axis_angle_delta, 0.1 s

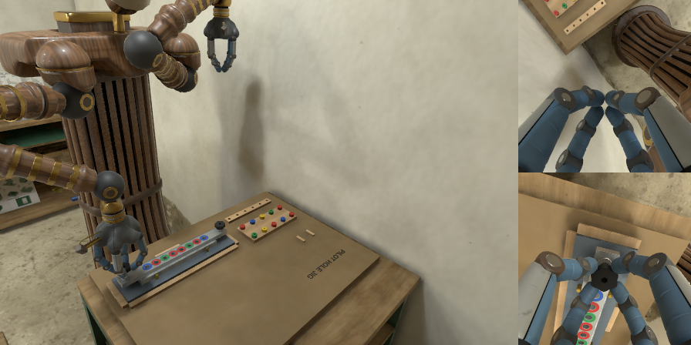R 421 -367 127, 0 0 -100, -75 66 0, 32, tips 0 -26 179, 26 0 179, 0 25 179, -26 0 179. L 289 252 622, 0 0 -100, 0 -100 0, 10, tips 0 14 179, 14 0 178, 0 -15 179, -14 0 178. Base. Camera 1169 -782 867, -49 74 -46, 82 57 4

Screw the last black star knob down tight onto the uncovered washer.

right position: 0.0 0.0 -0.8; rotation: -0.38 -0.92 -0.04 0.1; gripper: 1.6; thumb: 0.0 0.9 -0.4; index: -1.3 -0.1 -0.6; middle: 0.1 -1.5 -0.7; ring: 1.1 0.2 -0.5
left position: 0.0 0.0 0.0; gripper: 1.0; index: 0.0 0.0 0.0; middle: 0.0 0.0 0.0; ring: 0.0 0.0 0.0
base: 0.0 0.0 0.0
